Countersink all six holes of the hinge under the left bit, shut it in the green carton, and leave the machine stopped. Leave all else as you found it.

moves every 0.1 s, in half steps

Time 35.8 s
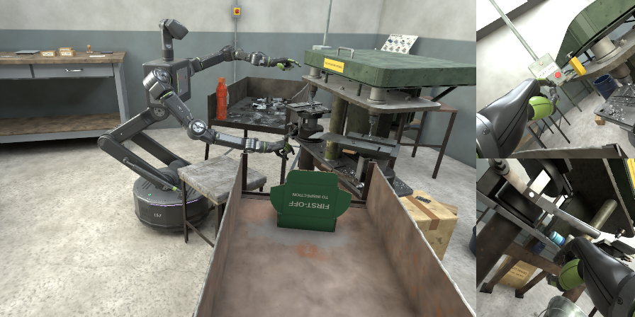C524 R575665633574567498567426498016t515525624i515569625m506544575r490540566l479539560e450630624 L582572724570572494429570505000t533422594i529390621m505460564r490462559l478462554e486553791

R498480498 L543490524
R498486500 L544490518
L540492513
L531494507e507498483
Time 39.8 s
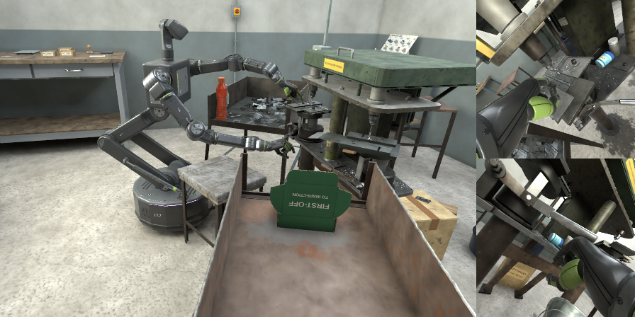C524 R575663633574567498567426498016t515525624i515569625m506544575r490540566l479539560e449632625 L579609684513599500401513503000t533422594i528390621m505460564r490462559l478462554e497562744

L536510516
L532506516
L522502514
hold
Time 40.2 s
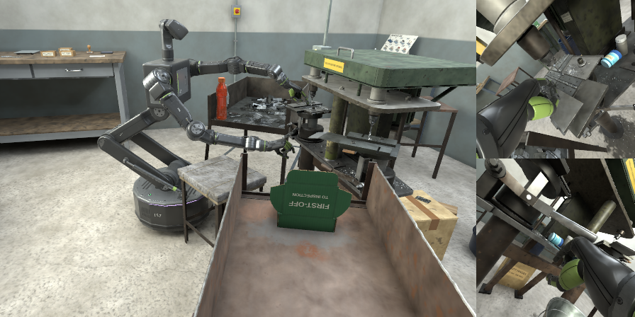C524 R575663633574567498567426498016t515525624i515569625m506544575r490540566l479539560e449632625 L585611686513599499401514503000t533422594i528390621m505460564r490462559l478462554e497566740

hold
hold
hold
hold
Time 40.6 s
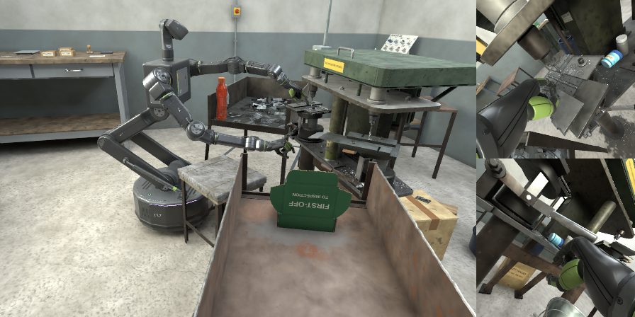C524 R575663633574567498567426498016t515525624i515569625m506544575r490540566l479539560e449632624 L585611686514599499401514503000t533422594i528390621m505460564r490462559l478462554e497566740

hold
hold
hold
hold
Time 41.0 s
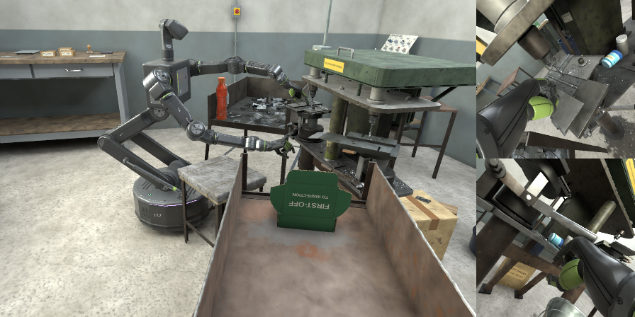C524 R575663633574567498567426498016t515525624i515569625m506544575r490540566l479539560e449632624 L585611686514599500401514503000t533422594i528390621m505460564r490462559l478462554e497566740

hold
hold
hold
hold
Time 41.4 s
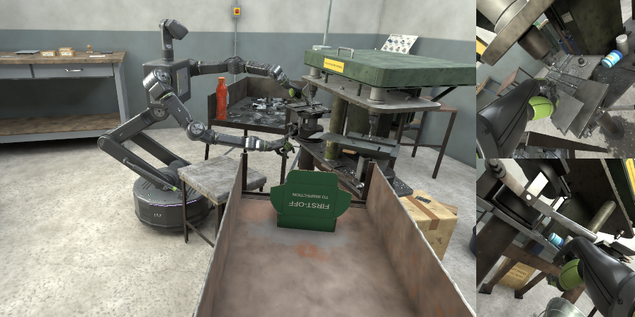C524 R575663633574567498567426498016t515525624i515569625m506544575r490540566l479539560e449632624 L585611686514599500401514503000t533422594i528390621m505460564r490462559l478462554e497566740

hold
hold
hold
hold
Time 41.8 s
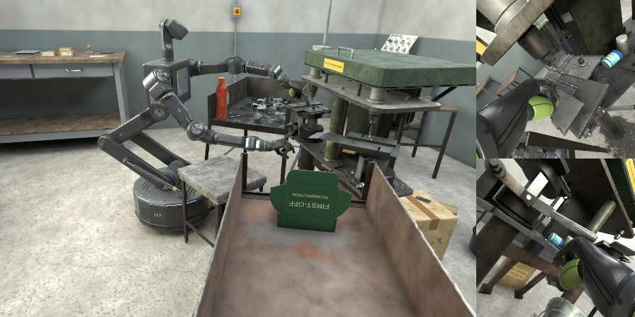C524 R575663633574567498567426498016t515525624i515569625m506544575r490540566l479539560e449632624 L585611686514599499401514503000t533422594i528390621m505460564r490462559l478462554e497566740

hold
hold
hold
hold
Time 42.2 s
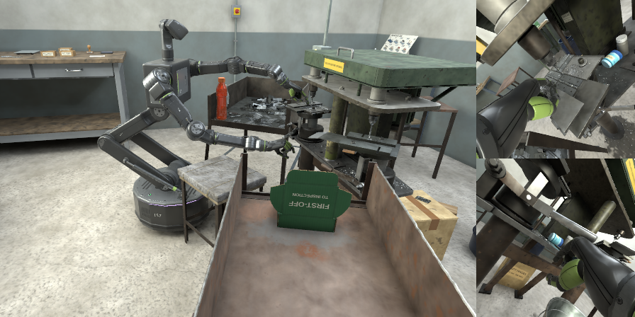C524 R575663633574567498567426498016t515525624i515569625m506544575r490540566l479539560e449632624 L585611686514599499401514503000t533422594i528390621m505460564r490462559l478462554e497566740

hold
hold
hold
hold
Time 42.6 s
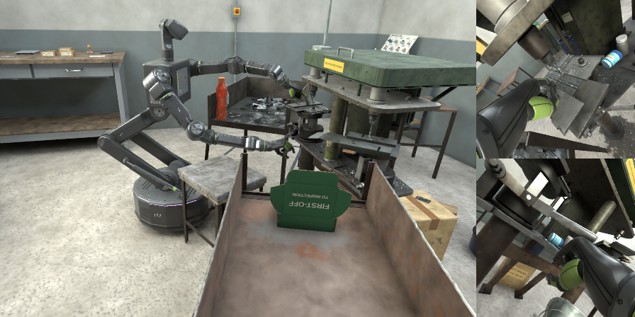C524 R575663633574567498567426498016t515525624i515569625m506544575r490540566l479539560e449632624 L585611686514599500401514503000t533422594i528390621m505460564r490462559l478462554e497566740

hold
hold
hold
hold
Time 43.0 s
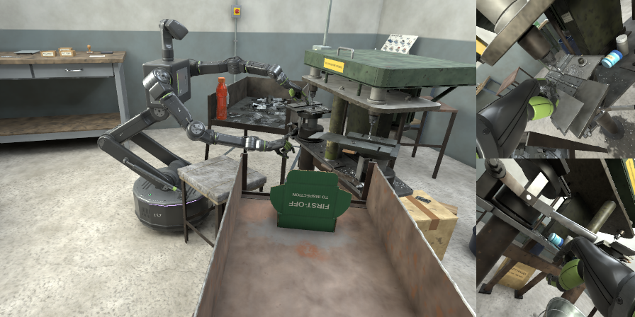C524 R575663633574567498567426498016t515525624i515569625m506544575r490540566l479539560e449632624 L585611686514599500401514503000t533422594i528390621m505460564r490462559l478462554e497566740

hold
hold
hold
hold
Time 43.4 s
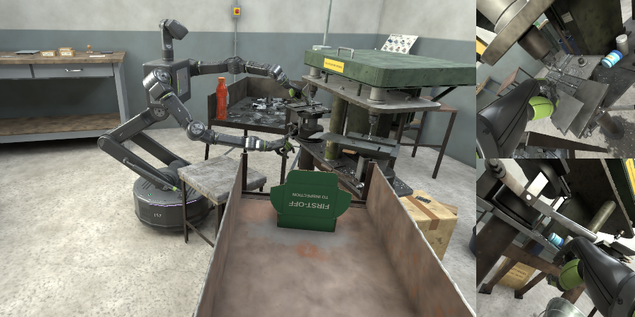C524 R575663633574567498567426498016t515525624i515569625m506544575r490540566l479539560e449632624 L585611686514599500401514503000t533422594i528390621m505460564r490462559l478462554e497566740

hold
hold
hold
hold
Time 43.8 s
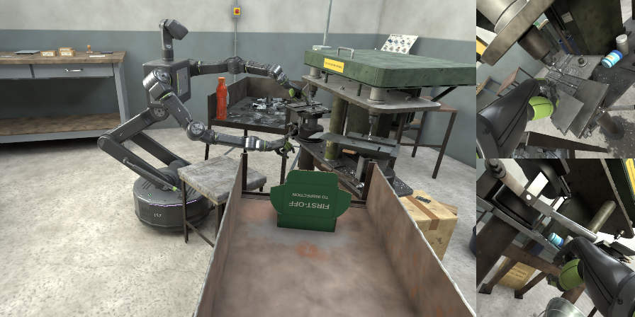C524 R575663633574567498567426498016t515525624i515569625m506544575r490540566l479539560e449632624 L585611686514599500401514503000t533422594i528390621m505460564r490462559l478462554e497566740

hold
hold
hold
hold
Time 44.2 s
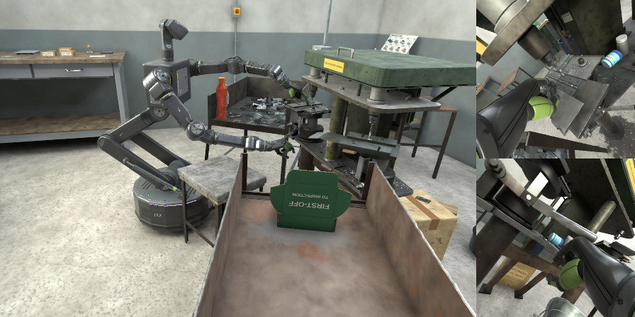C524 R575663633574567498567426498016t515525624i515569625m506544575r490540566l479539560e449632624 L585611686514599500401514503000t533422594i528390621m505460564r490462559l478462554e497566740

hold
hold
hold
hold
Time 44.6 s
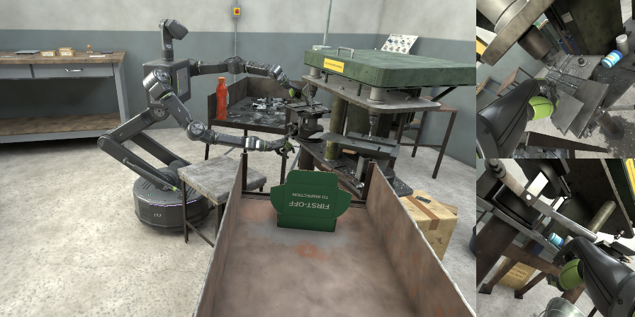C524 R575663633574567498567426498016t515525624i515569625m506544575r490540566l479539560e449632624 L585611686514599499401514503000t533422594i528390621m505460564r490462559l478462554e497566740

hold
hold
hold
hold
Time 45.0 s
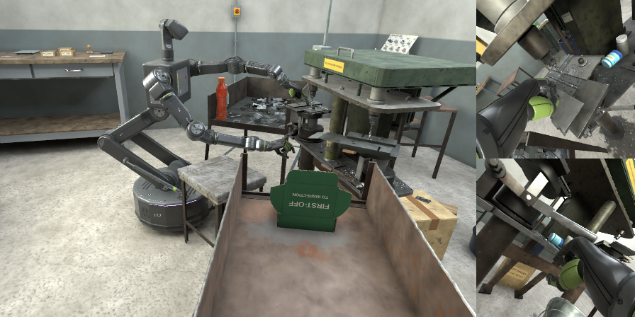C524 R575663633574567498567426498016t515525624i515569625m506544575r490540566l479539560e449632624 L585611686514599499401514503000t533422594i528390621m505460564r490462559l478462554e497566740

hold
hold
hold
hold
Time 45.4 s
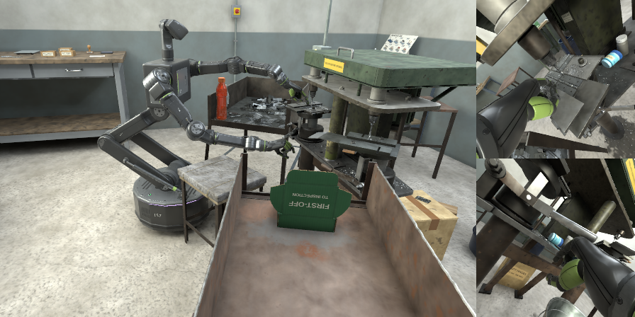C524 R575663633574567498567426498016t515525624i515569625m506544575r490540566l479539560e449632624 L585611686514599499401514503000t533422594i528390621m505460564r490462559l478462554e497566740

hold
hold
hold
hold
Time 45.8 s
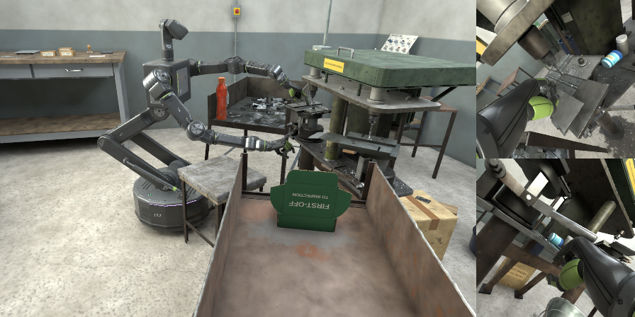C524 R575663633574567498567426498016t515525624i515569625m506544575r490540566l479539560e449632624 L585611686514599500401514503000t533422594i528390621m505460564r490462559l478462554e497566740

hold
hold
hold
hold
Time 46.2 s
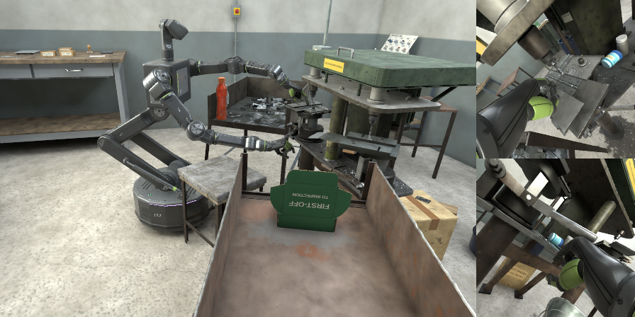C524 R575663633574567498567426498016t515525624i515569625m506544575r490540566l479539560e449632624 L585611686514599500401514503000t533422594i528390621m505460564r490462559l478462554e497566740

hold
hold
hold
hold
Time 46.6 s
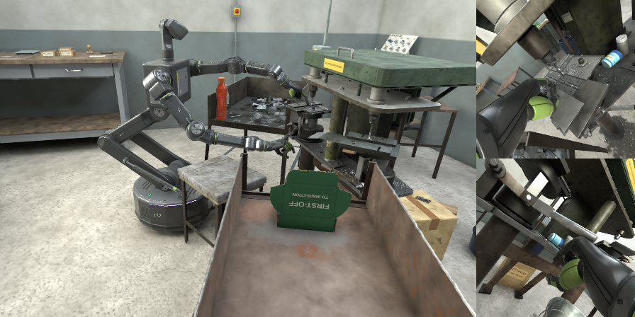C524 R575663633574567498567426498016t515525624i515569625m506544575r490540566l479539560e449632624 L585611686514599500401514503000t533422594i528390621m505460564r490462559l478462554e497566740

hold
hold
hold
hold
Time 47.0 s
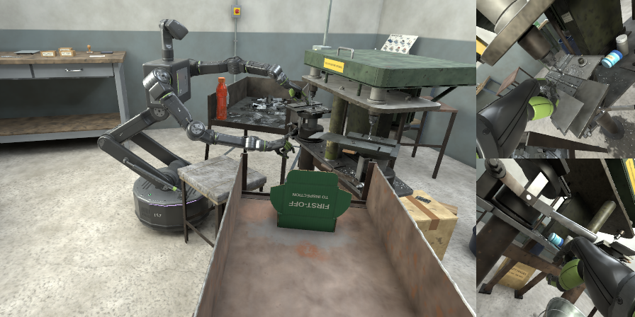C524 R575663633574567498567426498016t515525624i515569625m506544575r490540566l479539560e449632624 L585611686514599499401514503000t533422594i528390621m505460564r490462559l478462554e497566740

hold
hold
hold
hold
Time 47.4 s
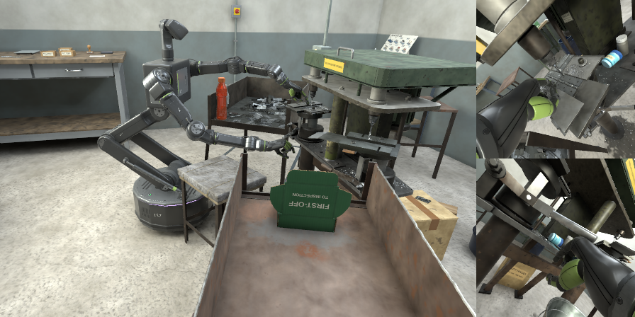C524 R575663633574567498567426498016t515525624i515569625m506544575r490540566l479539560e449632624 L585611686514599500401514503000t533422594i528390621m505460564r490462559l478462554e497566740

hold
hold
hold
hold
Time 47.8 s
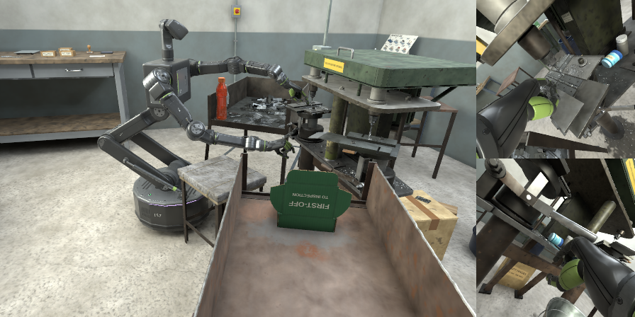C524 R575663633574567498567426498016t515525624i515569625m506544575r490540566l479539560e449632624 L585611686514599500401514503000t533422594i528390621m505460564r490462559l478462554e497566740

hold
hold
hold
hold
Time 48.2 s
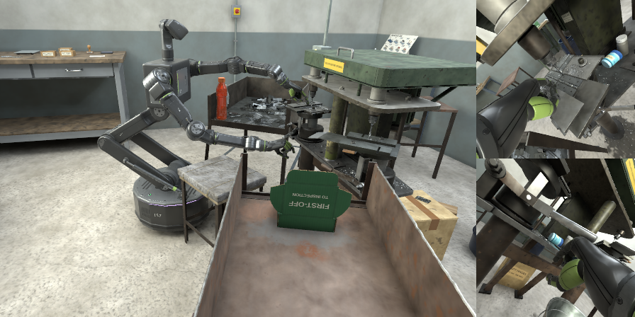C524 R575663633574567498567426498016t515525624i515569625m506544575r490540566l479539560e449632624 L585611686514599499401514503000t533422594i528390621m505460564r490462559l478462554e497566740

hold
hold
hold
hold
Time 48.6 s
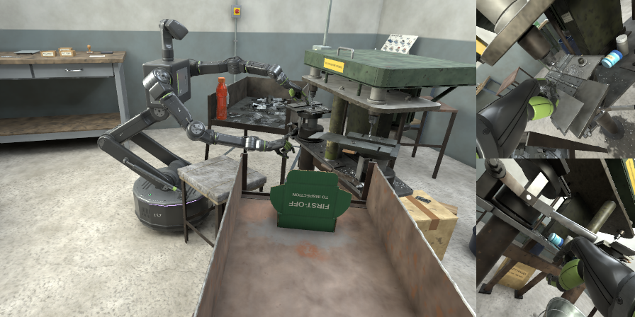C524 R575663633574567498567426498016t515525624i515569625m506544575r490540566l479539560e449632624 L585611686514599500401514503000t533422594i528390621m505460564r490462559l478462554e497566740

hold
hold
L501504494
L504510489500498500500
